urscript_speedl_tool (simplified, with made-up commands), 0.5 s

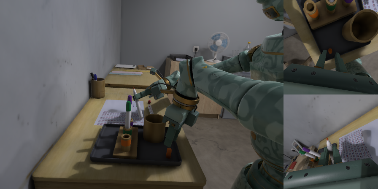R -8 248 693, -85 28 -45, -26 52 81, 14. L 105 290 454, -15 98 10, 58 0 82, 28. Base. Camera 358, 2 32 95, 100 -6 0

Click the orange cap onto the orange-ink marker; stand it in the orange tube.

right: speedl(in_tool([-0.016, -0.079, 0.007, 0.16, 0.13, -1.06]), a=5)
right: rq_move(255)
left: speedl(in_tool([0.001, -0.001, 0.000, 0.00, 0.00, 0.00]), a=5)
left: rq_move(190)
set_base([0.000, 0.000, 0.000])
